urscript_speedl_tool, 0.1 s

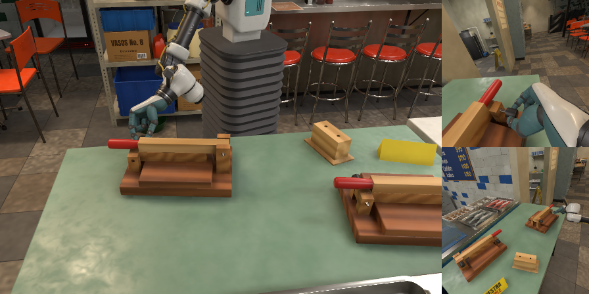R -233 569 872, -1 69 -73, -100 0 2, 7, tips 16 31 124, 16 61 125, 7 45 63, -10 43 56, -22 41 51. Base. Camera 1479, 0 57 82, 100 0 0

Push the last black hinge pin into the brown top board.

speedl(in_tool([0.032, 0.001, 0.031, 0.00, 0.00, 0.00]), a=5)
rq_move(255)
set_thumb([0.000, 0.000, 0.000])
set_index([0.000, 0.000, 0.000])
set_middle([0.000, 0.000, 0.000])
set_ring([0.000, 0.000, 0.000])
set_little([0.000, 0.000, 0.000])
set_base([0.000, 0.000, 0.00])
